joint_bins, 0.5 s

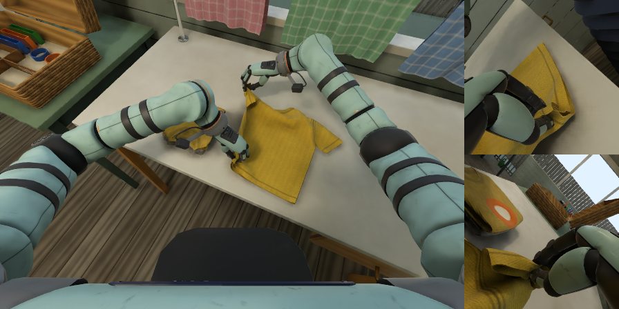R joints 58 27 -28 65 112 -77 -35, 603 -54 914, 7 33 -94, 21 92 34, 0, tips 13 39 102, 19 49 105, 4 47 104. L joints 57 34 -53 109 107 -86 -11, 368 -6 883, 0 0 -100, 32 95 0, 0, tips 13 -38 101, 15 -50 105, 3 -47 104. Torso joints 243. Base. Head 0 54. Camera 130 0 1349, 47 0 -88, 0 -100 0

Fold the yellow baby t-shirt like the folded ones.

142 105 135 72 150 109 82 1 128 128 128 128 128 128 128 128 128 125 130 129 121 136 125 111 0 128 128 128 128 128 128 128 128 128 128 128 128 128 128 128
